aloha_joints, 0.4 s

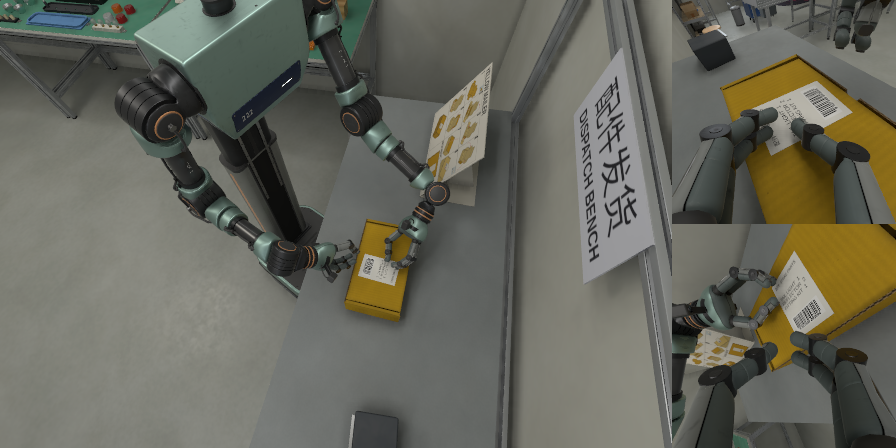R joints -11 3 108 47 -73 105, 442 -97 157, 36 67 -65, -14 -65 -75, 13, tips 0 -15 146, 12 14 147, -12 15 147. L joints 27 -6 45 56 -78 -26, 534 -21 108, -1 -86 -51, -98 12 -18, 16, tips 0 16 146, 12 -14 146, -12 -19 149. Torso joints 871. Base. Camera 716 -375 1076, -36 31 -88, 77 64 -9
[0.478, -0.099, 0.785, 0.983, -1.367, -0.448, 0.12, 0.000, 0.016, 0.146, 0.012, -0.014, 0.146, -0.012, -0.019, 0.149, -0.192, 0.060, 1.890, 0.821, -1.276, 1.826, 0.10, 0.000, -0.015, 0.146, 0.012, 0.014, 0.147, -0.012, 0.015, 0.147, 0.871, 0.000, 0.000, 0.000]

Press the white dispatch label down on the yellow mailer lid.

[0.362, -0.009, 0.977, 1.043, -1.462, -0.414, 0.11, 0.000, 0.016, 0.146, 0.012, -0.014, 0.146, -0.012, -0.015, 0.147, -0.119, 0.166, 1.755, 1.090, -1.267, 0.982, 0.11, 0.000, -0.015, 0.146, 0.012, 0.014, 0.147, -0.012, 0.016, 0.146, 0.871, 0.000, 0.000, 0.000]
